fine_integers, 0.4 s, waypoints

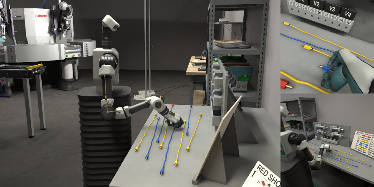R 451 -286 0, 10 36 -93, 96 -27 0, 11, tips 17 28 106, 18 65 107, 6 43 73, -10 40 65, -21 39 59. Base. Camera 203 -2121 651, 1 97 -22, 100 -2 -1
45136,-28587,47,-22895,-17397,-4485,1087,1711,2840,10576,1759,6509,10677,607,4345,7343,-968,4027,6537,-2110,3916,5911,0,0,0

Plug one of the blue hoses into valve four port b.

45733,-28796,-553,-22839,-17481,-4419,1097,1698,2760,10646,1699,6578,10808,597,4335,7391,-964,4007,6625,-2132,3911,5961,-14,-54,-1
